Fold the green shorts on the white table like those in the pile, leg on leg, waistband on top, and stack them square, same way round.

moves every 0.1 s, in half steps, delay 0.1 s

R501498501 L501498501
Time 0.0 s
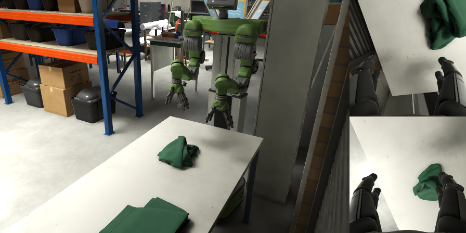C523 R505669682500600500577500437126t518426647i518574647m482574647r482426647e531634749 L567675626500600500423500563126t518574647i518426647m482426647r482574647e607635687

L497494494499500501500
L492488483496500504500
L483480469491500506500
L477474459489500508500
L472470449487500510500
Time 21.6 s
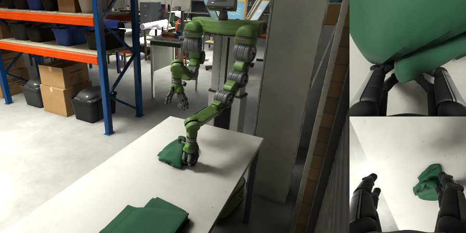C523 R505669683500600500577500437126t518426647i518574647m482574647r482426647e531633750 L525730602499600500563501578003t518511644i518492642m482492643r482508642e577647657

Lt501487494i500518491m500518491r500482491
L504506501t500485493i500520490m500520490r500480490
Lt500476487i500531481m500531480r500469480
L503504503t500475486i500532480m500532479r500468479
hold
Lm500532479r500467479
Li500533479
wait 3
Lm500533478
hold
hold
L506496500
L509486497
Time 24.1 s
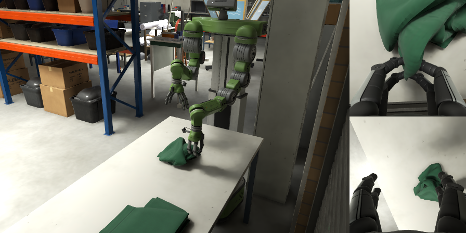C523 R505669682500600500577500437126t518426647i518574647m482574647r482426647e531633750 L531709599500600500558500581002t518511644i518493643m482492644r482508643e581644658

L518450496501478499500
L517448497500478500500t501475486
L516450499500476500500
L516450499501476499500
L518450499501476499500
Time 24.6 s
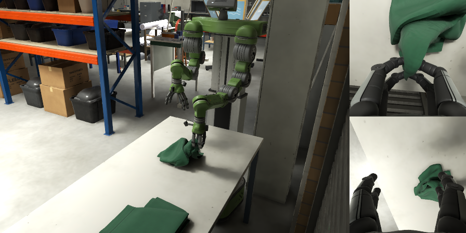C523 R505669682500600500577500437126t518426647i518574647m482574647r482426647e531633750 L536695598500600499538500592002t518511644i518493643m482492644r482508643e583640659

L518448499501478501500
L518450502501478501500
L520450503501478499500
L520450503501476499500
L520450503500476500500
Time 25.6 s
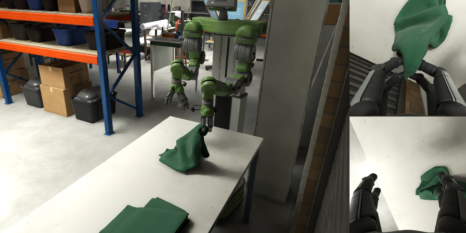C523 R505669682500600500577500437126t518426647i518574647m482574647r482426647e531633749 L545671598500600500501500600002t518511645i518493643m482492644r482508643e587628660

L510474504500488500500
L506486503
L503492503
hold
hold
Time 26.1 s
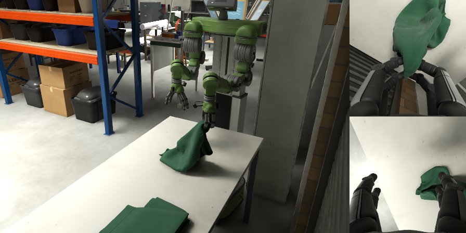C523 R505669682500600500577500437126t518426647i518574647m482574647r482426647e531633749 L547666598500600500492500600002t518511645i518493643m482492644r482508643e588624660

hold
hold
hold
hold
hold
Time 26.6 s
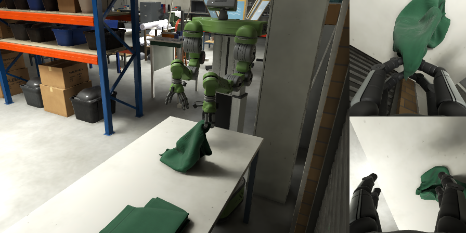C523 R505669682500600500577500437126t518426647i518574647m482574647r482426647e531633750 L547666598501600500492500600002t518511645i518493643m482492644r482508643e588624660

hold
hold
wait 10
L500490503497500503500
L499482501493500507500
L497472503489502508500
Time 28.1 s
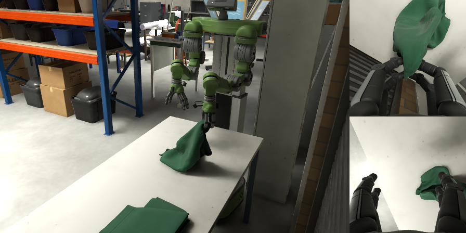C523 R505669682500600500577500437126t518426647i518574647m482574647r482426647e531633750 L547665598500600500492500600002t518511645i518493643m482492644r482508643e588624660

L497466503486504511500
L496460504483506514500e510518516
L496456504483506514500e508526514
L496456504481506512500
L494456503481504512500
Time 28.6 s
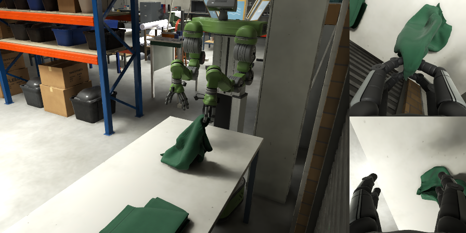C523 R505669682500600500577500437126t518426647i518574647m482574647r482426647e531634749 L546657598490599487495513599002t518511644i518493643m482492644r482507643e591627665

L493456504480504514500
L493454504481506515500
L494454506483506514500
L494454506481506512500i500533478
L494454506480506514500
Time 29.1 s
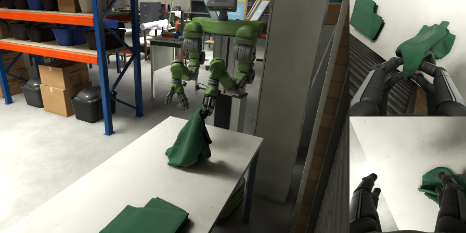C523 R505669682500600500577500437126t518426647i518574647m482574647r482426647e531634749 L543646598477593471497529596002t518510644i518493643m482491644r482507643e594631669

L494454506481506515500
L494454506483504514500
L493452504481504512500
L491452506483504511500
L491452506484504510500
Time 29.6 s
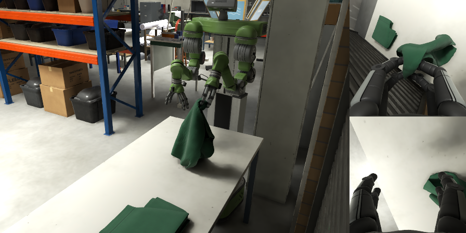C523 R505669682500600500577500437126t518426647i518574647m482574647r482426647e531634749 L541635599466585459497543590002t518510644i518493644m482491644r482507643e595633672

L493452507484502510500m500534477
L491450508484502510500e494508497
L491450508484504510500
L490450507484504510500
L490450507484502510500
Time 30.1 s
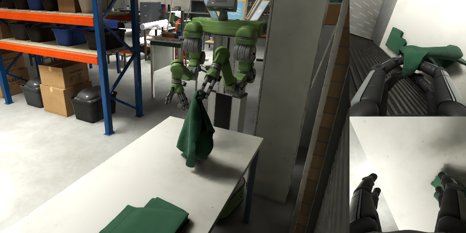C523 R505669682500600500577500437126t518426647i518574647m482574647r482426647e531634749 L538621600458573447496557582002t518510644i518493644m482491644r482507643e594634672

L490450507483502508500
L491450508483502508500
L490450510484504510500
L490448510484504510500
L490448510484502510500
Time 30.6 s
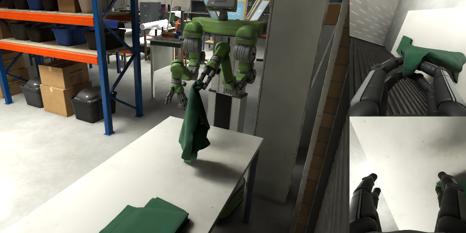C523 R505669682500600500577500437126t518426647i518574647m482574647r482426647e531634749 L535609600452563439493567574002t518510644i518493644m482491644r482507643e592634671

L490448510484502510500
L489448508486502508500i500534477
L489448508484502510500
L489448511484504510500
L489450511484504510500e482498490
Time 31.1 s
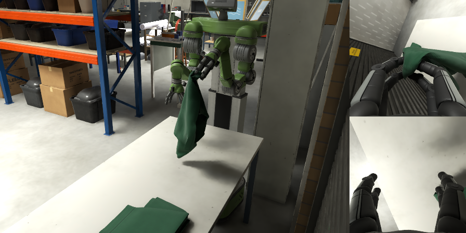C523 R505669682500600500577500437126t518426647i518574647m482574647r482426647e531634749 L532595602446549432489577563002t518510644i518493644m482491644r482507643e589633670

L491452508486502508500
L493462507489502505500
L496472507491502506500
L497484506
L501492504
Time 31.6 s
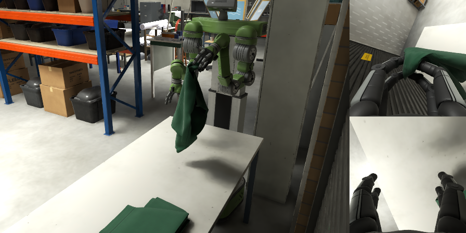C523 R505669682500600500577500437126t518426647i518574647m482574647r482426647e531634749 L529585603442539428486582555002t518510644i518493644m482491644r482507643e586632669

hold
hold
hold
hold
hold
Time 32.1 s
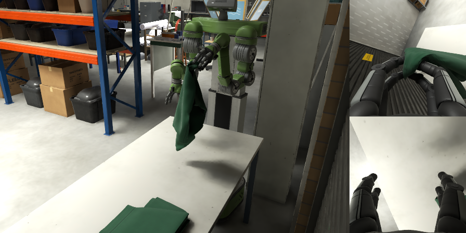C523 R505669682500600500577500437126t518426647i518574647m482574647r482426647e531634749 L529584604441537428486583554002t518510644i518493644m482491644r482507643e586632668

hold
hold
hold
hold
hold
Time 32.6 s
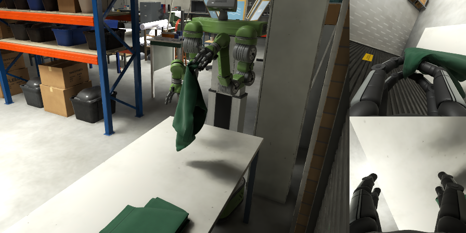C523 R505669682500600500577500437126t518426647i518574647m482574647r482426647e531634749 L529584604441537428486583554002t518510644i518493644m482491644r482507643e586632668

hold
hold
hold
hold
hold
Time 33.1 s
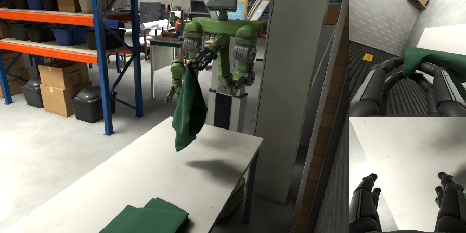C523 R505669682500600500577500437126t518426647i518574647m482574647r482426647e531634749 L529584604441537428486583554002t518510644i518493644m482491644r482507643e586632668

hold
hold
hold
hold
hold
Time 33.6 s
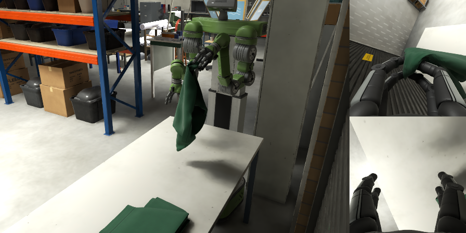C523 R505669682500600500577500437126t518426647i518574647m482574647r482426647e531634749 L529584604441537428486583554002t518510644i518493644m482491644r482507643e586632668

hold
hold
hold
hold
hold
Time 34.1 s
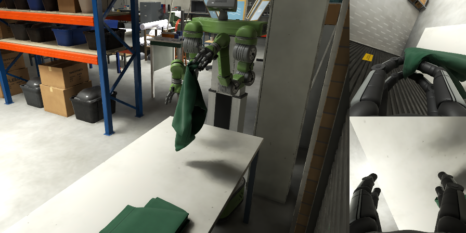C523 R505669682500600500577500437126t518426647i518574647m482574647r482426647e531634749 L529584604441537428486583554002t518510644i518493644m482491644r482507643e586632668

hold
hold
hold
hold
hold
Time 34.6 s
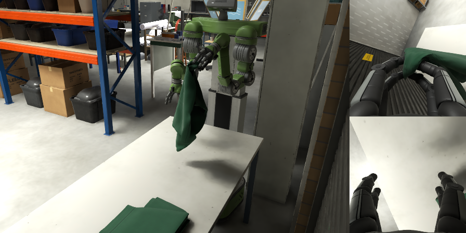C523 R505669682500600500577500437126t518426647i518574647m482574647r482426647e531634749 L529584604441537428486583554002t518510644i518493644m482491644r482507643e586632668

hold
hold
hold
hold
hold
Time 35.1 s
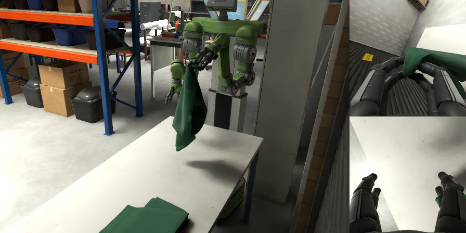C523 R505669682500600500577500437126t518426647i518574647m482574647r482426647e531634749 L529584604441537428486583554002t518510644i518493644m482491644r482507643e586632668

hold
L500498503
R503496500496498501500t500501500 L497498503
R504494496493496504500t500502500i500498500m500498500r500502500 L491498503500498500500
R506492489489494505500t500505502i500492503m500492503r500508503 L484496501
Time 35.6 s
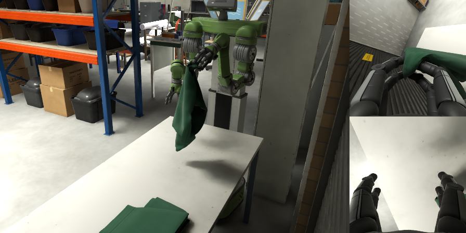C523 R505668682500600499578500437126t518426647i518574647m482574647r482426647e531634750 L528584604441537428486583555002t518510644i518493644m482491644r482507643e585632668

R506492486484492507500t500502500i500498500m500498500r500502500 L479496501499498501500
R507490485483492508500t500504501i500494502m500494502r500506502 L477498500499496501500
R510490485483490508500t500511503i500483504m500483504r500517504e507520513 L476498501
R510490482480490508500t500501499i500500499m500500499r500500499 L476498501500498500500
R510490482480490508500t500506501i500491502m500491502r500509502e507516516 L476498501500498500500
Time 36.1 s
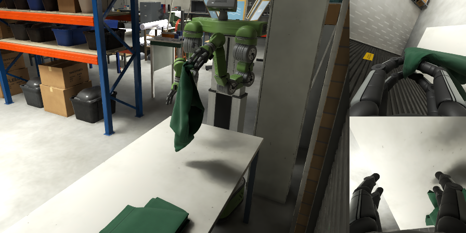C523 R507666678494599486582497443116t518433648i518565649m482565649r482435649e532640751 L523583603443537426484583554002t518510644i518493644m482491644r482507643e581631668

R509488483480490508500t500495497i500509496m500509496r500491496 L476498501499496501500
R509488483481490510500t500500499i500501499m500501499r500499499 L476496501499496501500
R509488483481490510500t500511501i500485501m500485501r500515501 L475498500
R510490482480490508500t500502499i500501498m500501498r500499498 L475498500500498500500
R509492483480490508500t500502500i500503499m500503499r500497499 L475498500501496501500
